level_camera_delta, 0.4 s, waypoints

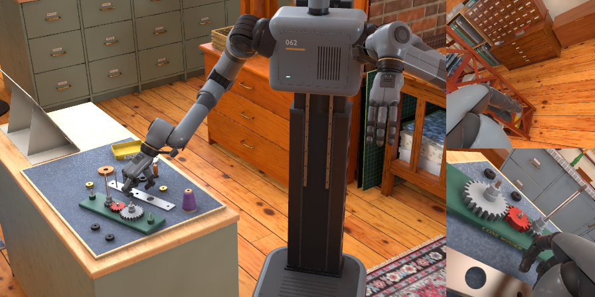R -316 1069 1796, -5 100 4, -80 -2 -60, 31, tips 18 13 108, 27 78 109, 6 44 75, -13 41 67. L 352 654 1370, 1 100 0, 28 0 96, 96, tips 17 13 122, 29 -106 123, 6 -107 125, -18 -107 121. Base. Camera 1094, -1 45 89, 100 3 0

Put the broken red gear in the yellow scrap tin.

R499471500500500500498t500501500i500500500m500500499r500500500 L500500500 B500500500
